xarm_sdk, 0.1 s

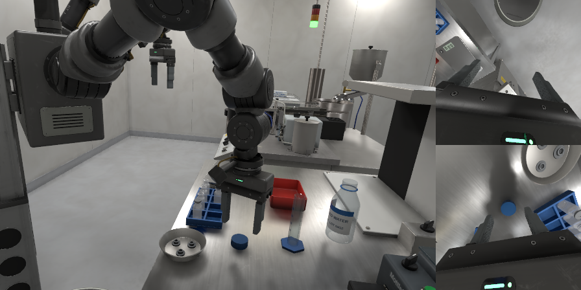R 292 -577 60, 0 -1 -100, -35 94 0, 65. L 386 -25 307, 0 0 -100, 0 100 0, 110. Camera -88 -947 387, 61 74 -28, 78 -62 6
right.set_servo_cartesian([292.5, -577.1, 59.8, -179.7, -0.1, -159.6])
right.set_gripper_position(503)
left.set_servo_cartesian([386.0, -25.2, 307.3, 180.0, 0.0, -180.0])
left.set_gripper_position(850)

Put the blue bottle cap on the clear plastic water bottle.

right.set_servo_cartesian([292.6, -577.4, 36.5, -179.8, -0.1, -159.7])
right.set_gripper_position(441)
left.set_servo_cartesian([386.2, -25.4, 307.3, 180.0, 0.0, -180.0])
